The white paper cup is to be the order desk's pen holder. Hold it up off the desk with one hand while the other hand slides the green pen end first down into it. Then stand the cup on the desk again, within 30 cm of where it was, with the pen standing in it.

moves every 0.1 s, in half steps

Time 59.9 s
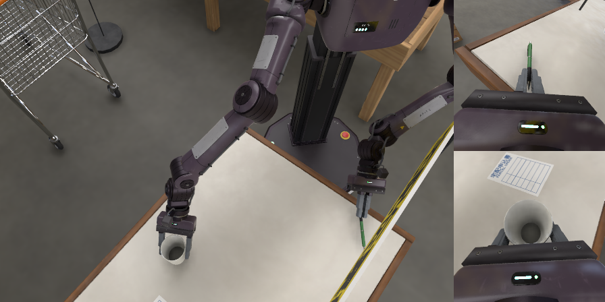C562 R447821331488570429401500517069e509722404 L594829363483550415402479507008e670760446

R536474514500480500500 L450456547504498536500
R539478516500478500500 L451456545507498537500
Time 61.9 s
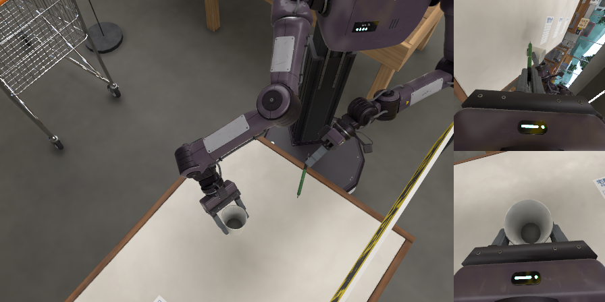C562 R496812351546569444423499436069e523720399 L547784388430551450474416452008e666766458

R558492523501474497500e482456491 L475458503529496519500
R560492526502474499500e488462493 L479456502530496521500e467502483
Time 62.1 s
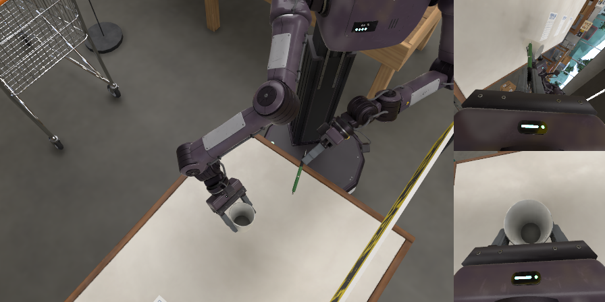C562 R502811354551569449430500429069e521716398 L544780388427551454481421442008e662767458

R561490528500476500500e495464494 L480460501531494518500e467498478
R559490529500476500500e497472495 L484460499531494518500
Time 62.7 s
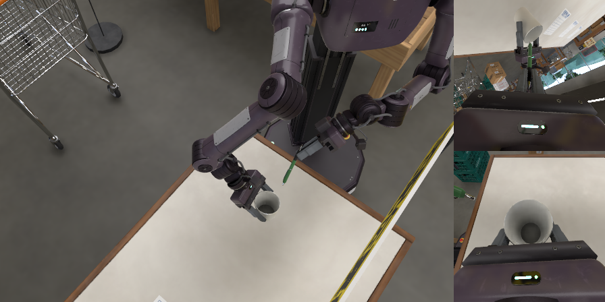C562 R522809363563569465451500413069e524705396 L539767386422551465501445416008e649768455

R547490523500484500500e505474497 L494468492533486513500
R537490520500488500500 L496472491532484511500
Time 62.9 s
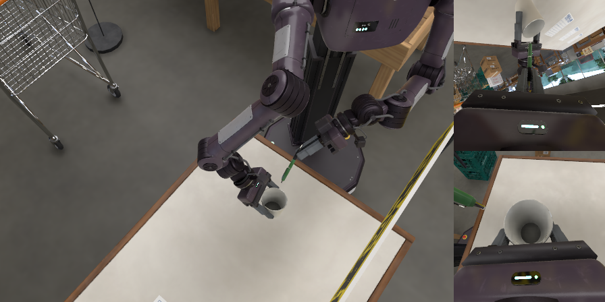C562 R527808365565569468456500410069e524702395 L538764385421552467509457410008e643767454

R528492515500492500500 L499474489529484510500
R521494510500494500500 L501478488529482510500e478490473
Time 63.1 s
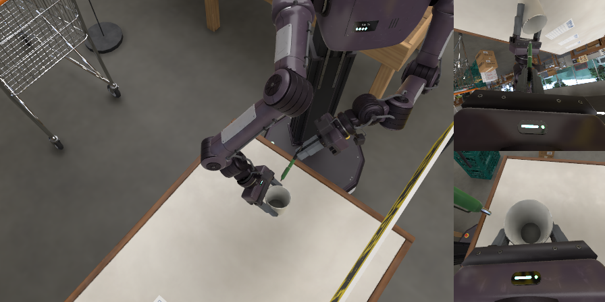C562 R529807366566569470458500409069e526701395 L538761384421553468516468407008e639767454

R514496506 L502482486530480507500e498484456
L505486484529478505500e498484461
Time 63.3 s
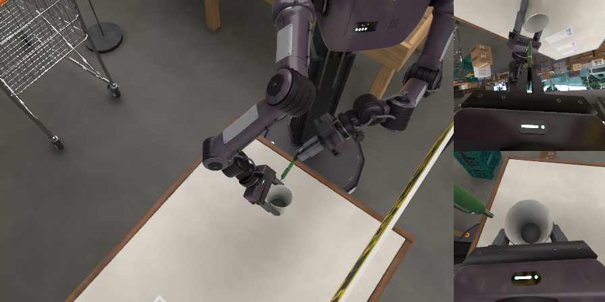C562 R530807366566569471459500409069e528701395 L538760382423555468524479405008e639765450

L507490483529478505500e497484468
L507496483529478504500e497484470
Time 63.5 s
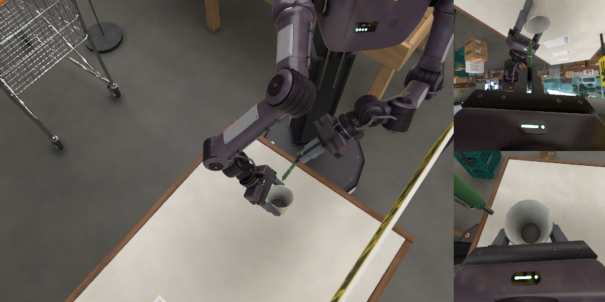C562 R530807366566569471459500409069e528701395 L539759380424557468533490406008e638764446

L508498480526476503500e491486478
L510504479526474503500e495486476
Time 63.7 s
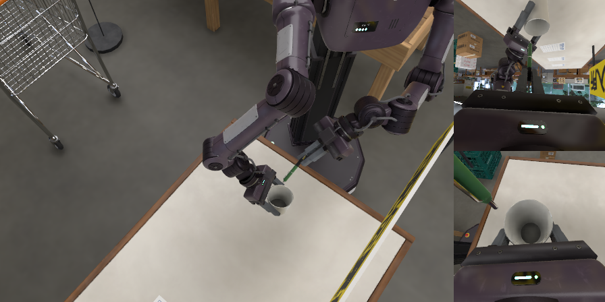C562 R530807366566569471459500409069e528701395 L539760377427559467542500409008e638762444

L511510477527474500500e493486477
L512516474523472497500e487486482
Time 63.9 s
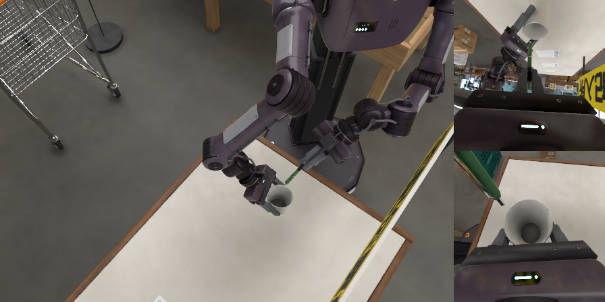C562 R530807366566569471459500409069e528701395 L540761374431563465551509414008e637761442

L510518475522474496500e491486482
L508520480519478497500e497484477
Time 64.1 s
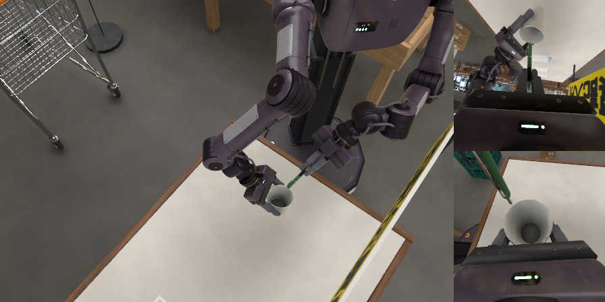C562 R530807366566569471459500409069e528701395 L541763371435567464559515421008e636759440

L507518483514480497500e496488484
L507514488510486497500e493494490
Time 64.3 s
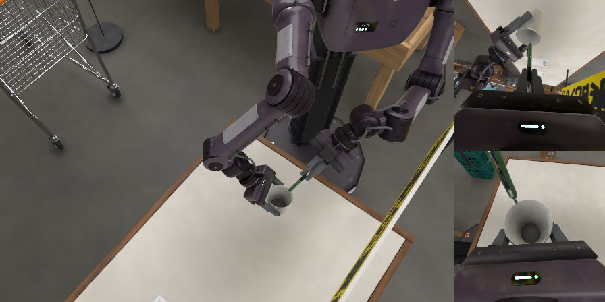C562 R530807366566569471459500409069e528701395 L542766369438569463564518426008e636758439

R502496504 L504506496506492499500
L504504500
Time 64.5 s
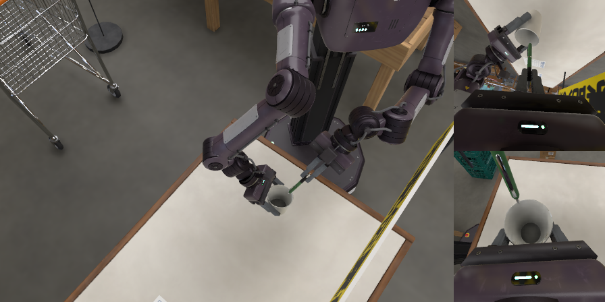C562 R530807366566569471459500409069e528701395 L542766368439570463566519428008e635758438

hold
hold
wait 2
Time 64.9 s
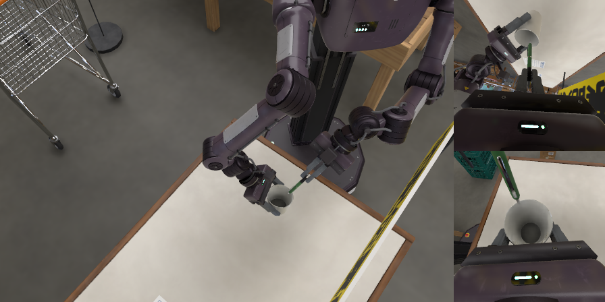C562 R530807366566569471459500409069e528701395 L542767368439570463566519428008e635758438

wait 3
L500504504
L497514504
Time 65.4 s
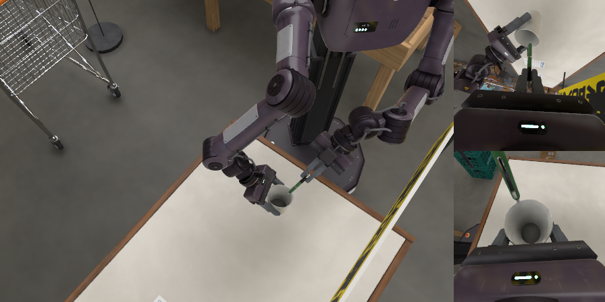C562 R530807367566569471459500409069e528701395 L542767369439570463566519428008e635758438

L492530502
L487544502
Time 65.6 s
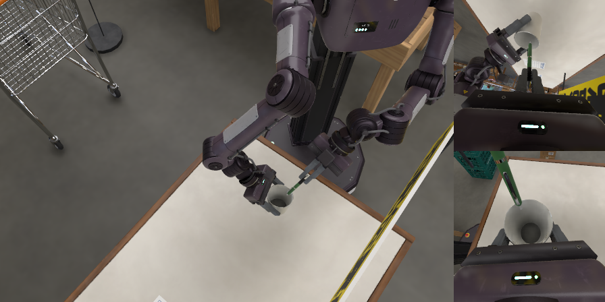C562 R530807367566569471459500409069e528701395 L541770368439571463566519428008e636759439

L486552503
L486552503
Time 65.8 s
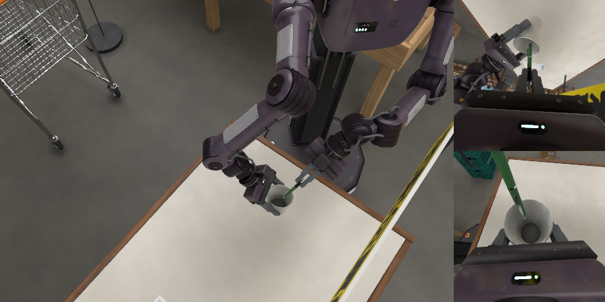C562 R530807367566569471459500409069e528701395 L539776368439571463566519428008e638759439

L485554501
L483552502
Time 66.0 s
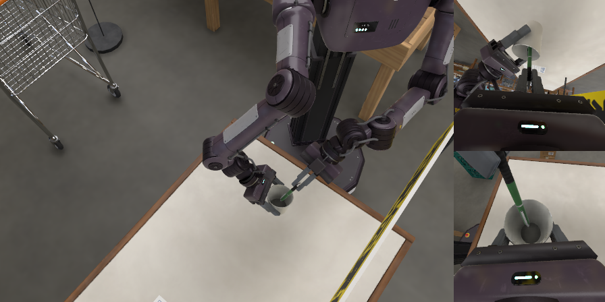C562 R530807367566569471459500409069e528701395 L537782368439571463566519428008e639760439

L487546502
L490538503
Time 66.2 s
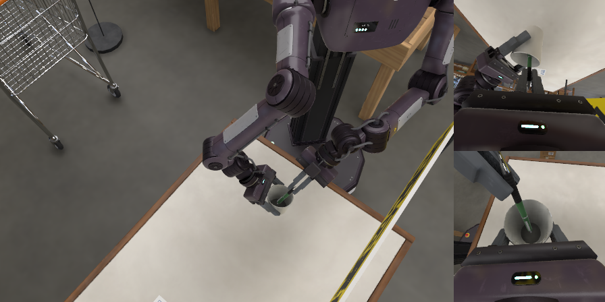C562 R530807367566569471459500409069e528701395 L535788368439571463566519428008e639760440

L493528504
L496518504
